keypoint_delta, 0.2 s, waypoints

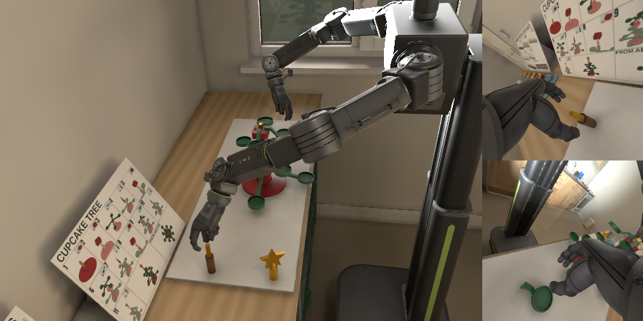R 107 848 1508, 1 100 -2, 31 -2 -95, 36, tips 12 15 104, 20 64 106, 5 63 105, -9 33 56, -18 33 49. L -161 851 857, 0 100 -1, 68 1 74, 58, tips 13 -4 104, 20 -75 106, 5 -75 105, -8 -33 56, -18 -33 50. Base. Camera 991, -4 57 82, 100 8 0

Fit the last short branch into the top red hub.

R507555518494499506504501501t500500501r500500500l500500500 L500500500497501496503501503t500500500i500500500m500500500r500500500l500500500 B500500500
